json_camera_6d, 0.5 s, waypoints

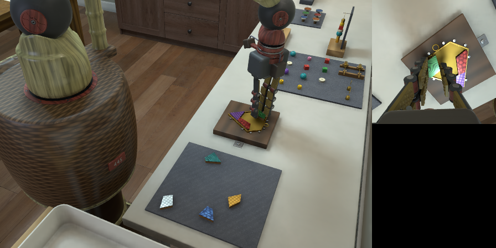R 205 -42 970, 0 77 64, -85 34 -41, 23. Camera 640, 0 -77 -64
{"arm": {"position": [0.205, -0.042, 0.970], "rotation": [0.533, 0.544, -0.648, -0.846, 0.343, -0.408], "gripper": 0.023}}

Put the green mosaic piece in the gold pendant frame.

{"arm": {"position": [0.206, -0.039, 0.974], "rotation": [0.533, 0.541, -0.651, -0.846, 0.347, -0.404], "gripper": 0.017}}
